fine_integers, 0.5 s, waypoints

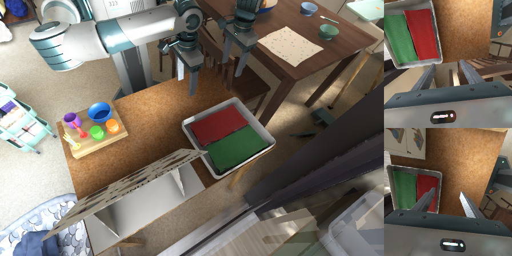R 577 40 210, 1 0 -100, -100 1 -1, 80. L 579 255 211, 1 0 -100, -100 0 -1, 80. Base. Camera 1026 -227 750, -43 30 -85, 51 86 5
57692,4029,20998,-22122,22245,-87,8031,57859,25454,21109,-22195,22181,-90,8042,0,0,0

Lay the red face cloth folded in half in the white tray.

57488,4081,21215,-22266,22244,66,8031,57697,25411,21307,-22037,22279,-72,8042,2,-1,2
